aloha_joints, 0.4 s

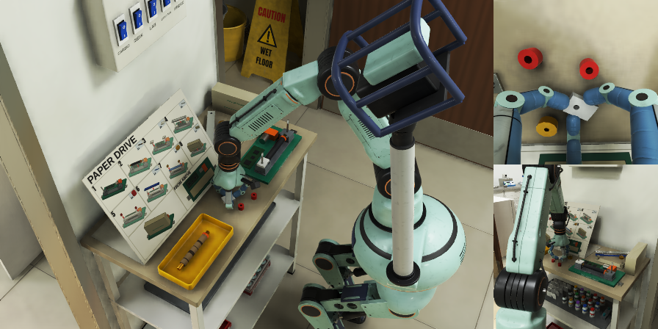R joints -18 15 109 -5 45 -26, 412 136 0, 0 0 -100, 68 74 0, 23, tips 0 -17 130, 19 8 133, -19 7 133. Torso joints 143. Base. Camera -7 1120 1272, 24 -65 -72, -94 -34 0
[-0.313, 0.261, 1.901, -0.088, 0.792, -0.458, 0.16, 0.000, -0.017, 0.130, 0.019, 0.008, 0.133, -0.019, 0.007, 0.133, 0.143, 0.000, 0.000, 0.000]

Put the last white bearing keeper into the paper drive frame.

[-0.290, 0.173, 1.889, -0.075, 0.889, -0.521, 0.06, 0.000, -0.016, 0.129, 0.007, 0.005, 0.126, -0.007, 0.004, 0.127, 0.143, 0.000, 0.000, 0.000]
